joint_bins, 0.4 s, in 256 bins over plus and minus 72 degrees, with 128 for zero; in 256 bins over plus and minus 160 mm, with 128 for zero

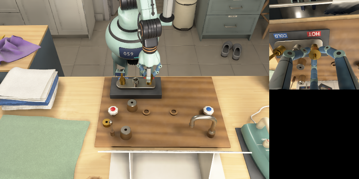R joints -13 17 114 -3 42 -42, 407 94 961, -1 0 -100, 55 84 -1, 29, tips 0 -20 146, 20 12 146, -20 11 146. Torso joints 276. Base. Camera 1221 68 1738, -68 -3 -73, -2 100 -3

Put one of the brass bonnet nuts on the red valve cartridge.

128 130 129 128 126 128 25 128 128 128 128 128 128 128 128 128 128 128 128 128
